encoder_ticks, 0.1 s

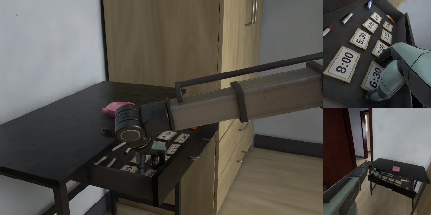R joints -69 79 163 134 -33 -96 119, 384 565 14, 0 0 -100, 66 -75 0, 70, tips 15 6 124, 24 92 125, 6 92 125, -10 40 59. Torso joints 496. Camera -449 830 521, 89 -33 -33, -35 -94 -2
1268,2944,163,134,1675,952,3399,70,15,6,124,24,92,125,6,92,125,-10,40,59,496

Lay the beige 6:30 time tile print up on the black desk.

1267,2943,164,134,1676,953,3400,56,16,20,124,23,86,126,6,84,124,-10,41,58,496
